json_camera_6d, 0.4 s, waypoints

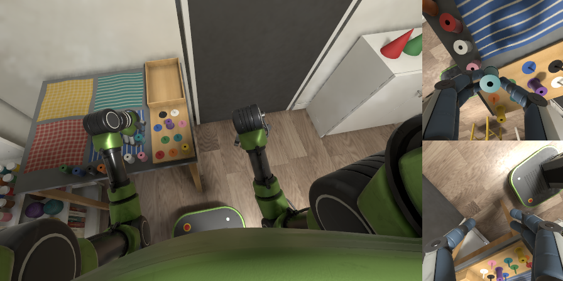R 127 -21 761, 0 44 90, -33 85 -41, 60, tips 0 -39 145, 12 38 146, -12 38 146. L -295 -13 781, -1 44 90, 34 -84 42, 23, tips 0 18 145, 12 -22 146, -12 -20 146. Base. Camera 808, 0 -44 -90
{"right": {"position": [0.127, -0.021, 0.761], "rotation": [0.944, 0.295, -0.149, -0.330, 0.848, -0.414], "gripper": 0.060, "thumb": [0.000, -0.039, 0.145], "index": [0.012, 0.038, 0.146], "middle": [-0.012, 0.038, 0.146]}, "left": {"position": [-0.295, -0.013, 0.781], "rotation": [-0.940, -0.310, 0.145, 0.342, -0.842, 0.417], "gripper": 0.023, "thumb": [0.000, 0.018, 0.145], "index": [0.012, -0.022, 0.146], "middle": [-0.012, -0.020, 0.146]}, "base": [0.000, 0.000, 0.000]}

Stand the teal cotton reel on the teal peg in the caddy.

{"right": {"position": [0.127, -0.021, 0.761], "rotation": [0.944, 0.295, -0.148, -0.330, 0.848, -0.415], "gripper": 0.061, "thumb": [0.000, -0.040, 0.145], "index": [0.012, 0.039, 0.146], "middle": [-0.012, 0.039, 0.146]}, "left": {"position": [-0.193, -0.045, 0.796], "rotation": [-0.913, -0.369, 0.173, 0.407, -0.821, 0.401], "gripper": 0.008, "thumb": [0.000, 0.004, 0.139], "index": [0.012, -0.008, 0.141], "middle": [-0.012, -0.010, 0.142]}, "base": [0.000, 0.000, 0.000]}
